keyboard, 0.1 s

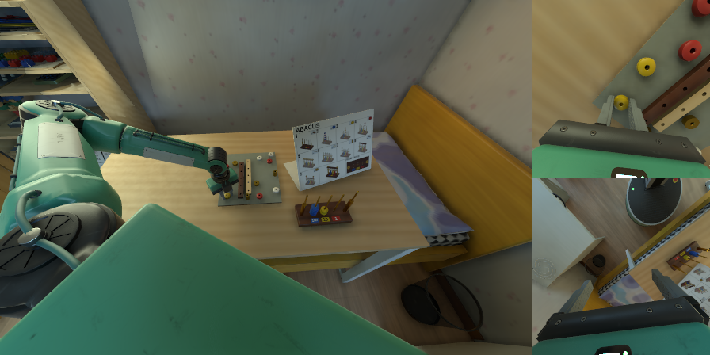R 518 196 22, 0 100 0, -89 0 45, 110. L -169 636 419, 0 100 0, 81 0 58, 26. Base. Head 27 51. Camera 659, 0 78 63, 100 0 0

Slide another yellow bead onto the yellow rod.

L> r9 x26
